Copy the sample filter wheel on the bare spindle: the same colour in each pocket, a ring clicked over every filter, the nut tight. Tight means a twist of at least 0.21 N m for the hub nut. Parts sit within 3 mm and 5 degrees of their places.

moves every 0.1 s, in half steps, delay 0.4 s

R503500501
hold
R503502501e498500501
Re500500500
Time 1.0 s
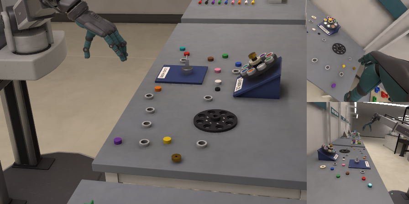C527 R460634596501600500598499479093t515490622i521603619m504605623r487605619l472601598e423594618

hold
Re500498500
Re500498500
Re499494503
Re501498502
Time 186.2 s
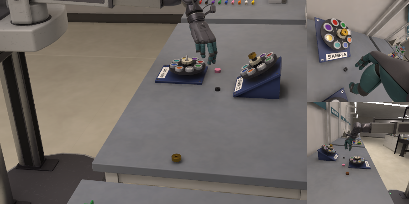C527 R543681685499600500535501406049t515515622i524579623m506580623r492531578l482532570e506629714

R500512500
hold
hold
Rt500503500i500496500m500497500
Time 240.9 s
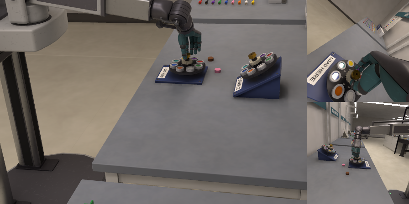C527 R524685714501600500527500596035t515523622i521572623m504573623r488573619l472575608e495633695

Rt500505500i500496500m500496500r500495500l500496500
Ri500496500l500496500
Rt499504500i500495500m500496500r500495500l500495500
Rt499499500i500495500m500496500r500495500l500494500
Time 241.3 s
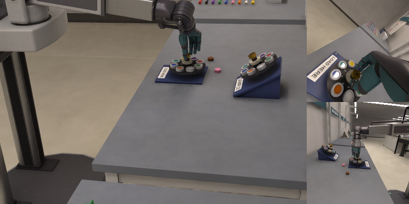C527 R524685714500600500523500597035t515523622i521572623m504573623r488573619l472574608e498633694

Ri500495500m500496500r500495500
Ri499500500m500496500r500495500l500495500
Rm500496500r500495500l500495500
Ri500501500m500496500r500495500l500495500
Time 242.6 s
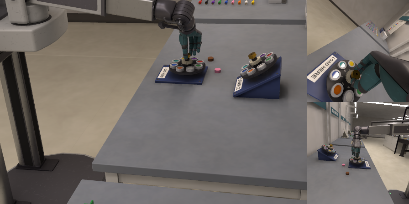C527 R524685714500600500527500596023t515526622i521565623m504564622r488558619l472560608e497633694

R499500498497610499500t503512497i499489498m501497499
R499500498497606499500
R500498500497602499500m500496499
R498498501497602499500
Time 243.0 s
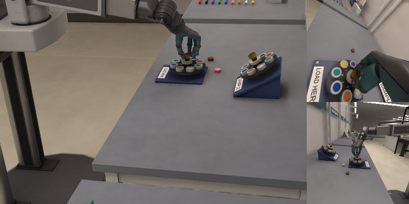C527 R524685714498600501584501554022t514527622i522566623m504564623r488558619l472560608e480632703

R498500501496604499500t503511497
R500500500496608499500
R500498500496610501500
R500498500496612501500
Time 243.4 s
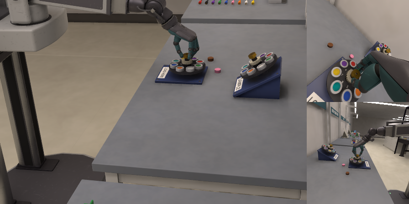C527 R524685713498600501598502480022t514528622i522566623m504564623r488558619l472560608e473632719

R500500500496612501500
R500500500498614501500
R500498500499612503500
R501498502499610503500
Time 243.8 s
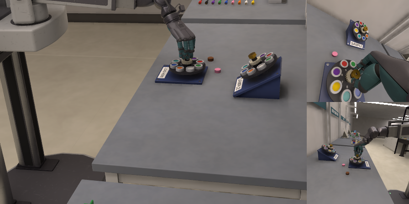C527 R524685713500600502556501417022t515528622i522566623m504563623r488558619l472560608e481632735

R501500502499606503500
R500498500499570503500
R502498499499530504500
Rt504513496
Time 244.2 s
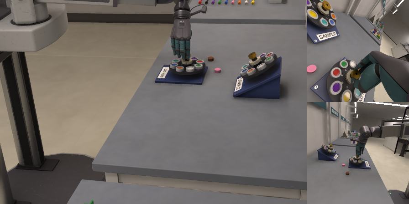C527 R523685713501600501478501402022t515527622i522565623m504563623r488558619l472560608e501632741

Rt503508497i499492498m500499499
Rt503507498i499494499
Rt501503500i500498500
R500498500502498499500t499500500i501500500m500500501
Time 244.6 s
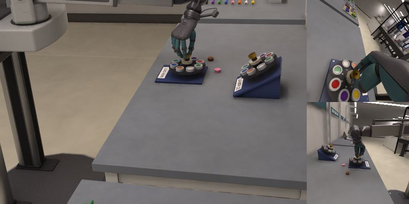C527 R523685714500600500433500426022t515527622i522565623m504563623r488558619l472560608e515633737

Ri500501500m500501500r500501500l500501500
R500500500500498500500t500499500m500501500r500502500l500502500
R502500499500496500500t500499500i499501500m500501500
R502500499500490500500t500497500i500502500m500503500r500503500l500503500
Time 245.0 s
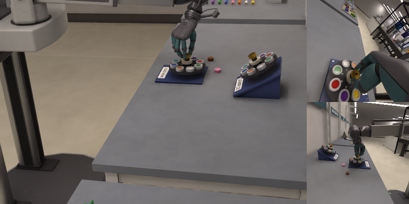C527 R523685714499600500433499426023t515527622i522565623m504563622r488558619l472560608e515633737

R499500498500456500500t500494500i500511500m500507500r500508500l500508500
R499500498500418500500t500496500i500508499m500507500r500511500l500511500
R499500496502396499500t500499500i499503499r500509500l500511500
R501500496502390499500i499498499r500506500
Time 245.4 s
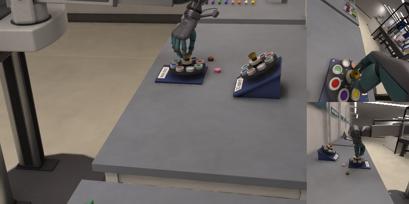C527 R523685714500600500435500424025t515526622i522568623m504564623r488560619l472561608e514633737

R501500496499390498500i500497500m500501500
R499500498499392498500
R499500498501392497500i500499500
R499500498502390499500
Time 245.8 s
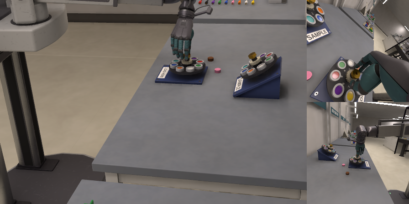C527 R524685714499600501479501402037t514521622i521575623m504572623r488570619l472572608e502633741

R501498496501392497500
R501498496503394497500
R501500496503396497500
R502500495503396497500
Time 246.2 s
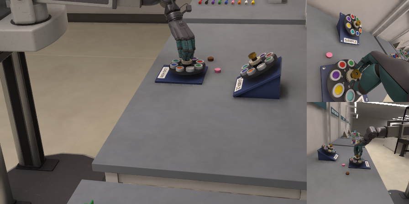C527 R524685714498600501555501416035t514522622i521573623m504572623r487573619l472575608e482632736

R503500497504396499500
R503498497504396499500
R503498497503422497500
R503498497504464499500
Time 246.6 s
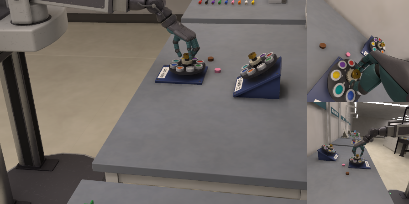C527 R523685714498600500598502479035t514522622i521572623m504572623r487573619l472575608e472632721

hold
hold
R500500500500500500500t501501500r500499500
Rt501505500i500496500m500496500r500496500l501496500
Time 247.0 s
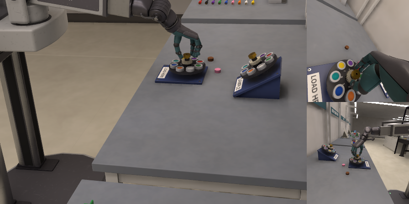C527 R524685714500600499589500546035t514522622i521572623m504572623r487573619l472575608e478632705

Rm500495500r500495500l501495500
Rt500505500i500495500m500495500r500495500l500495500
R501502497t500504500i500495500m500495500r500495500l500495500
Rt500499500i500495500m500495500r500495500l500494500
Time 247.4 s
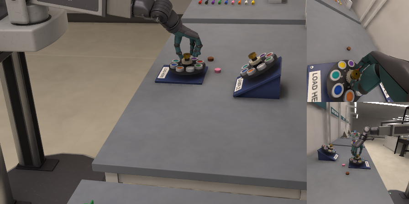C527 R524685714500600500587500549035t515522622i521572623m504572623r487573619l472575608e478632704

Ri500500499m500495500r500495500
Rt500502500i500498500m500499500r500495500l500495500
Rt501516495i500490498m500497498l500496500
Rt502527490i499484496m501494497
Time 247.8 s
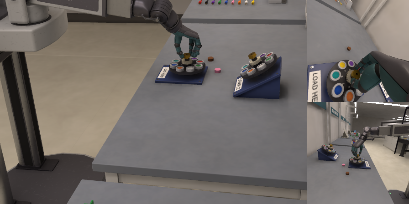C527 R524685714500600500587500549025t515527622i521568623m504567623r488567619l472569608e478632704

Rm501493497
R502500499500524500500i499484496m501493498r500499500l500499500
R501500497500556500500t503524491i499483496
R499500498498576501500t504526490m500492498
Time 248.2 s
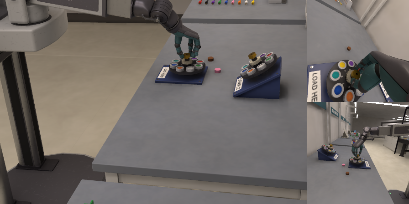C527 R524685714500600500587500549023t515527622i521566623m504564623r488561619l473563608e478632704

R500500500498582501500t504528488i499480495m500491497
R501500497497582499500t505531486i499478494m500489496
R501500497497580499500t505532485
R499500498498580501500
